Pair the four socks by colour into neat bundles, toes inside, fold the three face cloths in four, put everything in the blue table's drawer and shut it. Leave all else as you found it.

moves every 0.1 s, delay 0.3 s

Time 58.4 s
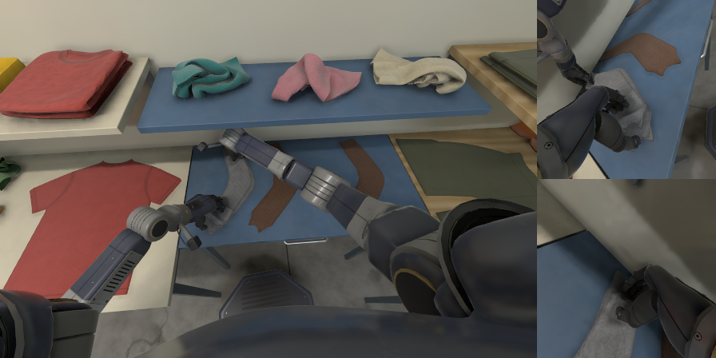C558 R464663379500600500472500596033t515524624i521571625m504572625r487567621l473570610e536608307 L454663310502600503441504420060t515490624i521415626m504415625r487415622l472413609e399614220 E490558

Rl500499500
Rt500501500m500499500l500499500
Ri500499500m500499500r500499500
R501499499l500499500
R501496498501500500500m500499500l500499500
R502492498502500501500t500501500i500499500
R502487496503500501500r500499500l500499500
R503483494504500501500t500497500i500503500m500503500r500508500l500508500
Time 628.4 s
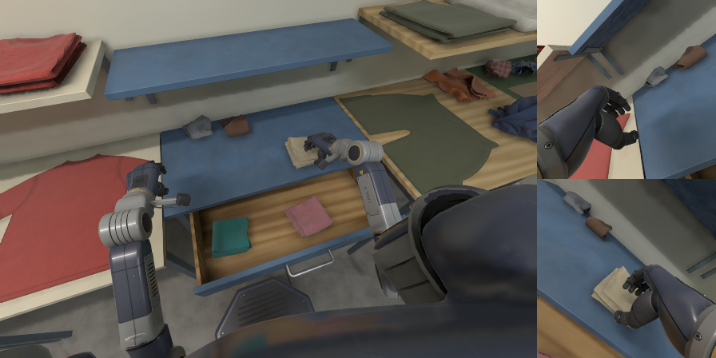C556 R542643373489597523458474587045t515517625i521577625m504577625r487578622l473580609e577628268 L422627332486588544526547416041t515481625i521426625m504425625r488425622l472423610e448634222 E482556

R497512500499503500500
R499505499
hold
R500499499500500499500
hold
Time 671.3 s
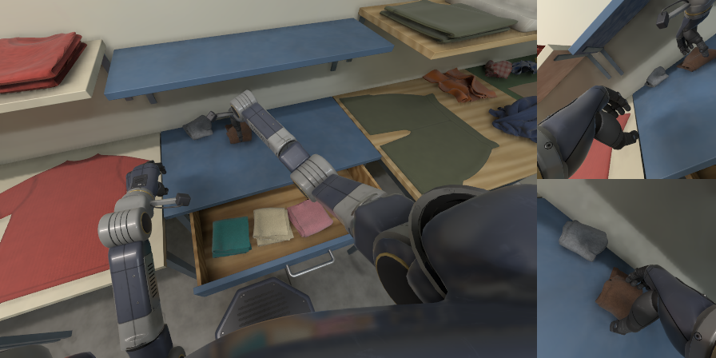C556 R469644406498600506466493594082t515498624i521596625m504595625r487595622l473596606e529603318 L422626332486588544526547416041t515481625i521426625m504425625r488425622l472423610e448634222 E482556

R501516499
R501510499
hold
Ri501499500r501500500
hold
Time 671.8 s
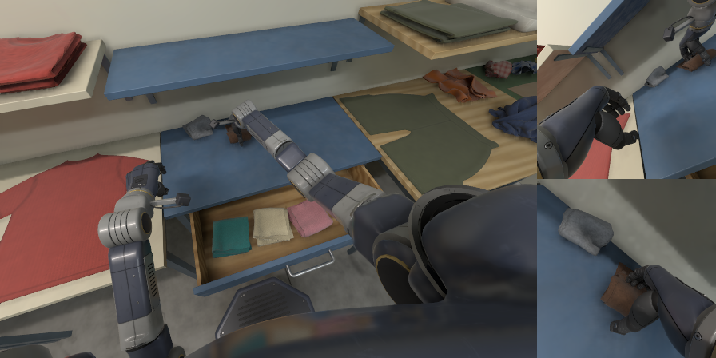C556 R469653408498600506466493594082t515498624i521596625m504596625r487596621l473596606e527602318 L422626332486588544526547416041t515481625i521426625m504425625r488425622l472423610e449634222 E482556

hold
R501502498
Rm499499501
R501503499
hold
R501503498
hold
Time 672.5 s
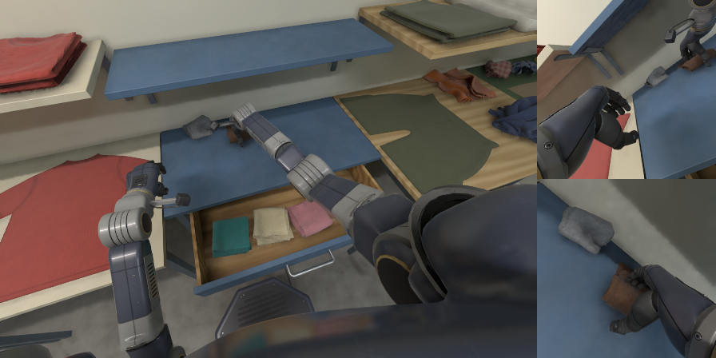C556 R469654408497600507466492594082t515498624i521595625m504596625r488596621l473596606e527602318 L422626332486588544526547416041t515481625i521426625m504425625r488425622l472423610e449634222 E482556

Rr500500501
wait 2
Rt500506500i500494500m500495500r500496500l500496502
R501503499r500497499
Rt500506500i500494500r500497499
R501503499t500506500i500494500m500495500r500496500l500496501
Rt500506500i500494500m500495500r500495500l500495501
R502503498i500494500m500495500r500494500l500493501
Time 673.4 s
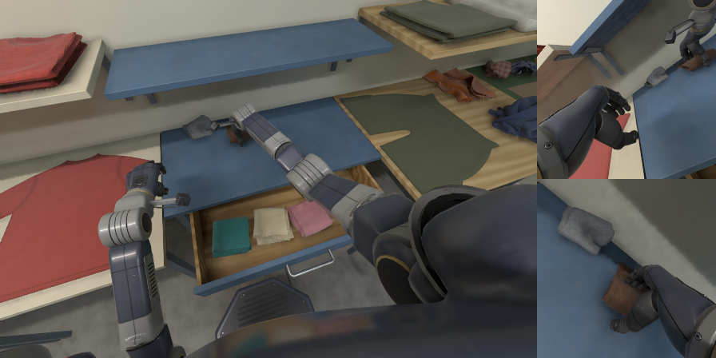C556 R468654409497600508466492594075t515502624i521592625m504593625r488594622l473593608e527602318 L422626332486588544526547416041t515481625i521426625m504425625r488425622l472423610e449634222 E482556

R502503499t499505500i500494500m500495500r500495500l500494500
R501503499t499505500i500494500m500495500r500495500l500495500
Rt500505500i500494500m500495501r500495500l500495500
R502503499t500504500i500495500m500495501r500495500l500494500
R502504499t500504500i500495500m500495501r500495500
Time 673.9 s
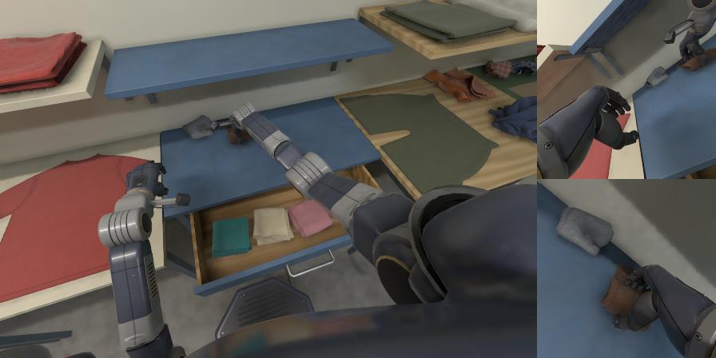C556 R468654409497600508466492594061t515510624i521585625m504588625r488588621l473585609e526601318 L422626332486588544526547416041t515481625i521426625m504425625r488425622l472423610e449634222 E482556

R501504499t500504500i500495500m500495500r500495500l500495500
Rt500504500i500495500m500495500r500495500l500495500
R502504498i500495500m500495500r500495500l500495500
R502505498t500504500i500495500r500495500l500495500
R502505498i500495500m500496501r500495500l500495500
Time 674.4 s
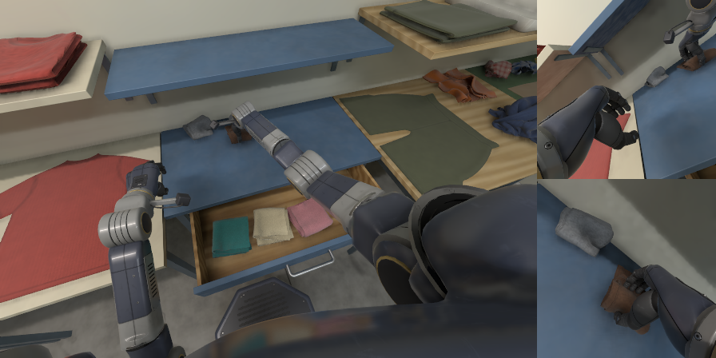C556 R468654410497600508466492594049t515516624i521579625m504582625r488583621l473577609e525600319 L422626332486588544526547416041t515481625i521426625m504425625r488425622l472423610e449634222 E482556

R502504498t500504500i500495500m500496501r500495500l500495500
R502505498t500504500i500495500m500496501r500495500l500495500
R502505498t500504500i500495500m500495500r500495500l500495500
R502505498t500505500i500494500m500495500r500495500l500495500
R502505498t500505500i500494500m500495500r500495500l500495500
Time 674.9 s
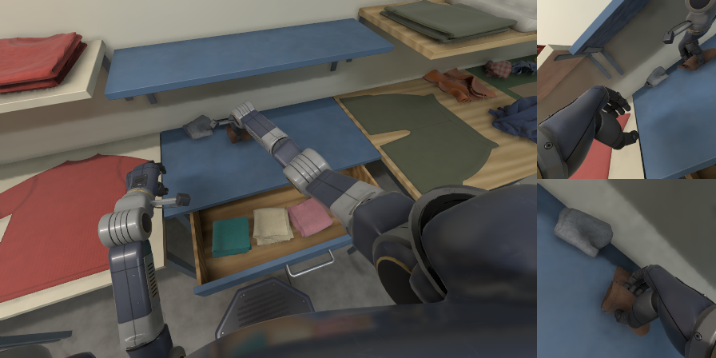C556 R468654411497600508466492594041t515519624i521573625m504577625r488577621l473569609e525599319 L422626332486588544526547416041t515481625i521426625m504425625r488425622l472423610e449634222 E482556

R502505498t500505500i500493500r500495500l500496500
R502505498t500506499i500493499m500496500r500495500l500495500
R502506498t500506499i500492499m500496500r500495500l500495500
R502505498i500492499m500496500r500495500l500495500
R502505498t499505500m500496501r500494500l500495500
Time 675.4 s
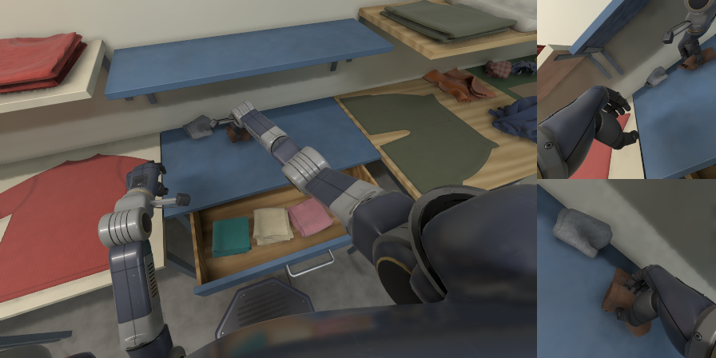C556 R467654411497600508466492594031t515523625i521568626m504572625r488572622l473561609e524598320 L422626332486588544526547416041t515481625i521426625m504425625r488425622l472423610e449634222 E482556

R502505498i500493499m500496501r500494500l500495500
Rt499500500i500497499m500496501r500494500l500495500
R502505497m500495500r500493499l500495500
Rm500495500r500493499
Rm500495500r500493499
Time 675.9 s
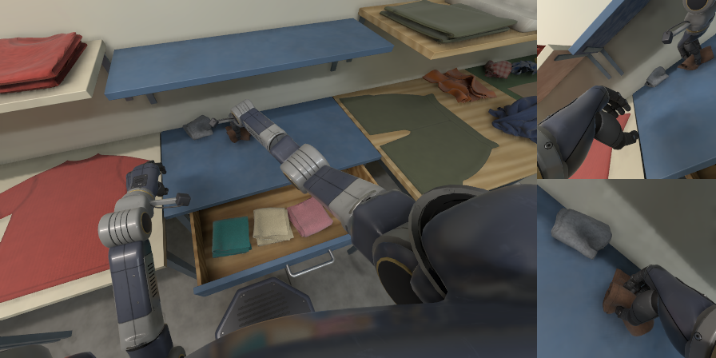C556 R467654412497600508466492594025t515525625i521563626m504568625r488568622l473555609e523596320 L422626332486588544526547416041t515481625i521426625m504425625r488425622l472423610e449634222 E482556

Rt500505500m501500500l500503500
R503505497t501520495i499491497m501496498r500496500l500510500
Rt503534488i499483494m501492497r500496500l500509500
Rt504541482i499478491m500489496
Rr501493497l500501500
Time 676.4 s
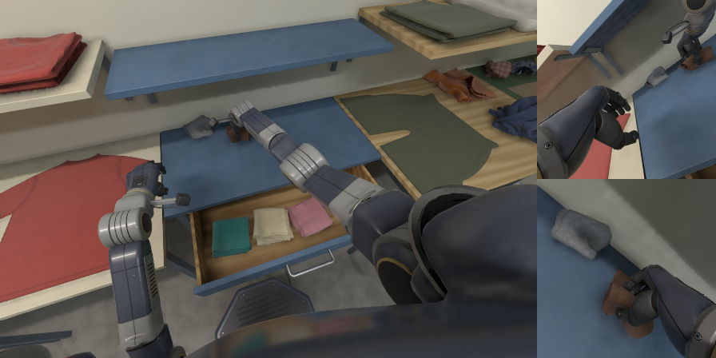C556 R467654412497600508466492594025t515523625i521562626m504563625r487560622l473550609e523596320 L422626332486588544526547416041t515481625i521426625m504425625r488425622l472423610e449634222 E482556

Rr501493497
Rt503534484i495479492m501490497l500498500
Ri494478491r500495498
Rt503535483l500498500
Rt503536483i496476490m500489496l500498500
